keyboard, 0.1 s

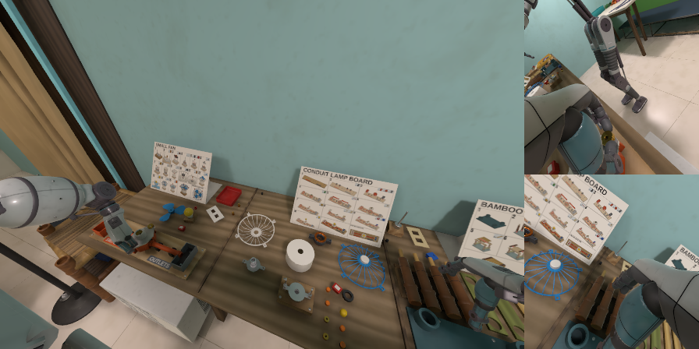R 557 563 194, -2 100 -7, 34 7 94, 119, tips 21 -14 152, 30 130 154, 6 130 154. L -559 691 412, 0 100 2, -77 -1 64, 9, tips 25 -36 133, 27 -75 135, 9 -56 80. Base. Camera 1553, 0 60 80, 100 0 0

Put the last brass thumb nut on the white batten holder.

L> s1 e7 x9
